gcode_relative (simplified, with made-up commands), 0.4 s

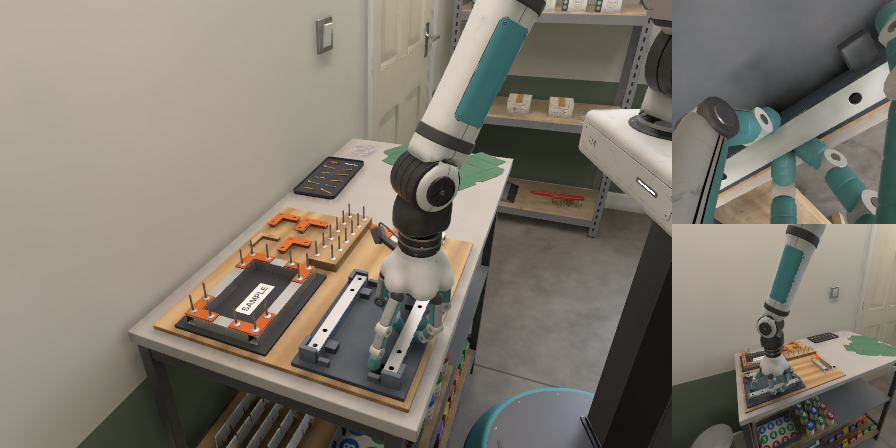R 491 191 38, 1 -1 -100, -93 38 -2, 17, tips 0 -18 146, 89 -29 145, 9 13 146, -10 13 145, -89 -29 145. Base. Camera 576 779 560, 4 -87 -50, -100 -3 -3

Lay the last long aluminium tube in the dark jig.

G91 G1 X0.4 Y0.4 Z0.4 A0.0 B0.0 C0.0 S20.7
M100 (thumb) 0.0 -14.9 6.6
M100 (middle) 1.5 11.9 4.1
M100 (ring) -0.1 8.8 3.2
